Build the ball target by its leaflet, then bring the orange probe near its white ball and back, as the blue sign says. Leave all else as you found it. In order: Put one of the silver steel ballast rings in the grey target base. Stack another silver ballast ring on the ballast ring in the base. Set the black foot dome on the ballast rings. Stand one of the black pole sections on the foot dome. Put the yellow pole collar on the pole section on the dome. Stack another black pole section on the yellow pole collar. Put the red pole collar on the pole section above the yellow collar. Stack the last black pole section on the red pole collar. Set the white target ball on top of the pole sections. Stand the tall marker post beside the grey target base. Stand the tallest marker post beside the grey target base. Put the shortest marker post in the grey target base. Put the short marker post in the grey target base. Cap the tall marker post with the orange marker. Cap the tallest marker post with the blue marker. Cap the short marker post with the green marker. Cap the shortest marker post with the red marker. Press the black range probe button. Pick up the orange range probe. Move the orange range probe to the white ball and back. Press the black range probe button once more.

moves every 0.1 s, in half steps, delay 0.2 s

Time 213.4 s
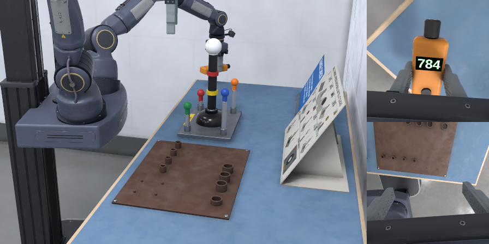C521 R492562575500600500496500400110e419524592 L536654806500600500550500413046e476562770

L486464498500536500500
L484468498500536500500
L486470498500536500500
L486470498500534500500
L488472499500534500500
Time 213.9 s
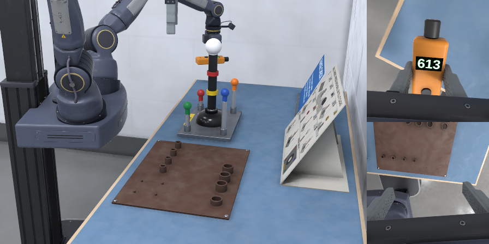C521 R492562575500600500496500400110e419524592 L533646806500600500522500402046e470555770

L488472499500536500500
L488472499500536500500
L488474499500536500500e481492507
L488474499500534500500
L488474497500534500500
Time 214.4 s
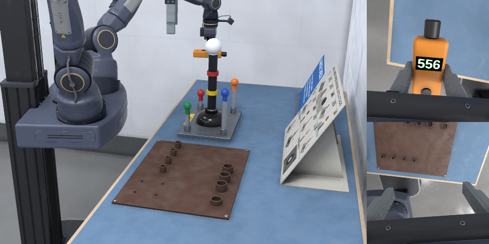C521 R492562575500600500496500400110e419524592 L530638805501600500485500401046e465551771

L488474497500536500500
L488474499500534500500
L488474499500534500500
L488474499502534501500
L490474497500536500500
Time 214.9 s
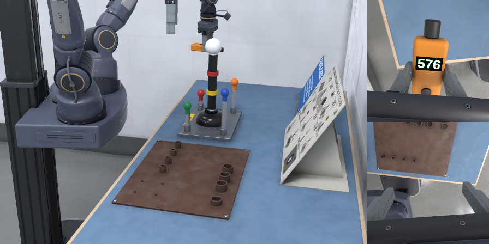C521 R492562575500600500496500400110e419524592 L527632805500600500453500412046e461548772

L488474497500536500500
L488474499500534500500
L488472499500536500500
L488472499500536500500
L488472499500534500500
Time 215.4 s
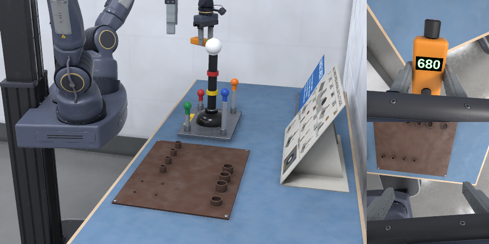C521 R492562575500600500496500400110e419524592 L524625805500600500426500432046e457545771

L486470498500534500500
L486468498500534500500
L485464496500536500500
L482462497502536501500
L482460497502534501500
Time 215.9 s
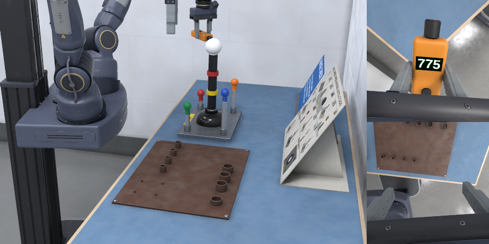C521 R492562575500600500496500400110e419524592 L521618805500600500408500460046e453542771

L480456497500530500500
L478452498500526500500
L480458499500516500500
L486468498500508500500
L492482498
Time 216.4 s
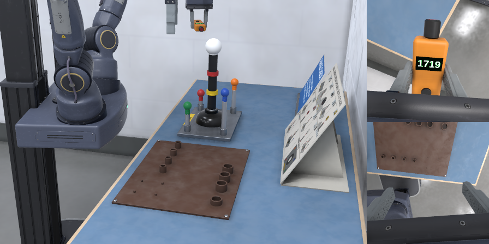C521 R492562575500600500496500400110e419524592 L516607804500600500401500488046e447538769

L496494499
hold
hold
hold
hold
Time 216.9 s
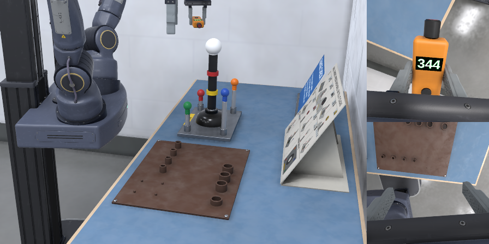C521 R492562575500600500496500400110e419524592 L515604804500600500401500490046e446537768

L499496487
L502496471
L504498449
L505498429
L506496419
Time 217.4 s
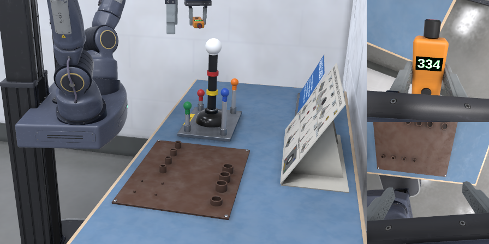C521 R492562575500600500496500400110e419524592 L515604802500600500401500490046e445536767

L507496415
L507498413
L507498415
L507498413
L507496413
